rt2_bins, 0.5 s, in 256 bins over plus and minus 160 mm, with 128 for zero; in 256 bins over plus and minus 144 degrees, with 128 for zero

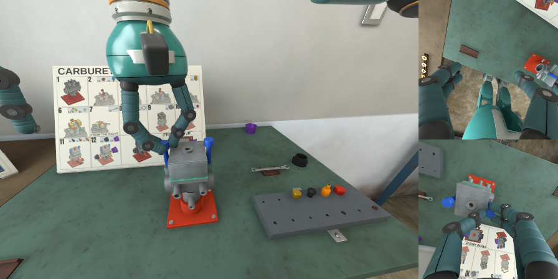R 405 27 174, 1 -1 -100, -31 95 -1, 5, tips 0 -11 146, 12 10 146, -12 11 146. L 370 239 221, 0 -1 -100, 35 -94 1, 95, tips 0 56 146, 12 -55 147, -12 -56 147. Base. Head -9 29. Camera 198 -14 283, 87 -13 -48, -15 -99 0

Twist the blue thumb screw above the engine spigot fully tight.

0 128 128 128 128 128 128 211 128 115 130 128 140 130 128 139 130 128 128 128 128 128 128 64 128 128 128 128 128 128 128 128 128 128 128 128 128 128
